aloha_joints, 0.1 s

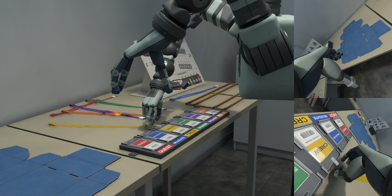R joints 125 23 21 123 -6 4 -77, 409 -82 27, 0 0 -100, 38 93 0, 6, tips 15 25 90, 15 50 92, 5 36 62, -8 34 55. L joints 155 2 -86 120 -71 -21 -35, 327 457 270, 0 0 -100, -100 0 0, 81, tips 13 10 103, 18 -89 104, 3 -90 105, -11 -90 102. Torso joints 664. Base. Camera 173 1155 427, 20 -95 -24, -98 -20 -2
[2.701, 0.038, -1.500, 2.101, -1.239, -0.369, -0.612, 1.00, 0.013, 0.010, 0.103, 0.018, -0.089, 0.104, 0.003, -0.090, 0.105, -0.011, -0.090, 0.102, 2.183, 0.407, 0.360, 2.140, -0.099, 0.076, -1.347, 0.07, 0.015, 0.025, 0.090, 0.015, 0.050, 0.092, 0.005, 0.036, 0.062, -0.008, 0.034, 0.055, 0.664, 0.000, 0.000, 0.000]

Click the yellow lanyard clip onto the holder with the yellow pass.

[2.701, 0.038, -1.500, 2.101, -1.239, -0.369, -0.612, 1.00, 0.013, 0.010, 0.103, 0.018, -0.089, 0.104, 0.003, -0.090, 0.105, -0.011, -0.090, 0.102, 2.184, 0.401, 0.364, 2.169, -0.098, 0.106, -1.343, 0.01, 0.015, 0.027, 0.090, 0.015, 0.045, 0.092, 0.005, 0.037, 0.061, -0.008, 0.034, 0.055, 0.664, 0.000, 0.000, 0.000]
